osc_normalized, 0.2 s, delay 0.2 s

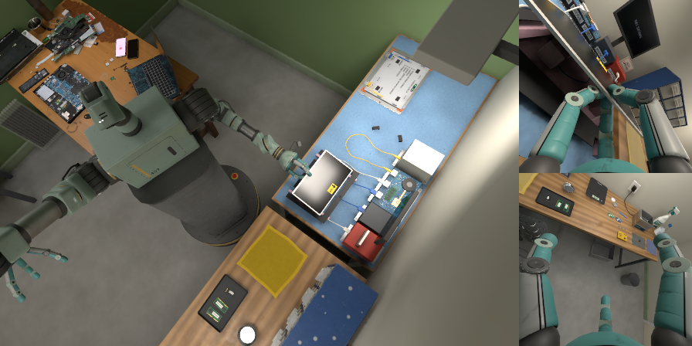R 203 -514 452, 78 4 -63, 11 -99 8, 142, tips 0 -82 147, 71 41 147, -71 41 147. L 356 457 77, 95 29 -12, 12 4 99, 0, tips 0 11 146, 4 -3 146, -6 -3 145. Base. Camera 656 150 1379, -32 10 -94, 57 81 -11

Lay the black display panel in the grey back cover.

[0.000, 0.000, 0.000, 0.000, 0.000, 0.000, -1.00, 0.000, 0.000, 0.000, 0.000, 0.000, 0.000, 0.000, 0.000, 0.000, 0.003, 0.001, 0.007, -0.001, -0.023, 0.000, 0.57, 0.000, 0.000, 0.000, 0.000, 0.000, 0.000, 0.000, 0.000, 0.000, 0.000, 0.000, 0.000]
